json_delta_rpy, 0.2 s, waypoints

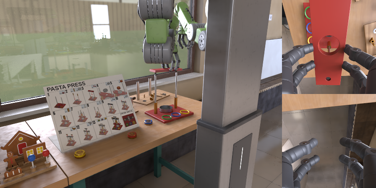R 533 -512 378, -2 -27 -96, 100 -8 0, 39, tips 18 -28 147, 18 27 147, -18 27 146, -18 -27 146. L 393 -194 277, -1 2 -100, 99 -11 -1, 49, tips 18 32 146, 18 -33 146, -18 -33 146, -18 32 146. Base. Camera -521 757 509, 75 -60 -28, -63 -78 -2

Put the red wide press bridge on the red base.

{"right": {"position": {"x": -0.1, "y": 0.0, "z": 0.1}, "thumb": {"thumb_x": 0.0, "thumb_y": 0.1, "thumb_z": 0.0}, "index": {"index_x": 0.0, "index_y": -0.1, "index_z": 0.0}, "middle": {"middle_x": 0.0, "middle_y": 0.4, "middle_z": 0.7}, "ring": {"ring_x": 0.0, "ring_y": 0.4, "ring_z": 0.1}}, "left": {"position": {"x": 0.2, "y": 0.2, "z": -31.1}, "rotation": {"roll": -0.3, "pitch": 0.1, "yaw": -0.1}, "grip": 0.27, "thumb": {"thumb_x": 0.7, "thumb_y": -34.4, "thumb_z": -13.6}, "index": {"index_x": 1.0, "index_y": 47.8, "index_z": -23.4}, "middle": {"middle_x": 1.0, "middle_y": 45.0, "middle_z": -20.9}, "ring": {"ring_x": 1.0, "ring_y": -42.0, "ring_z": -18.1}}, "base": {"forward": 0.1, "left": 0.0, "turn_left": 0.0}}
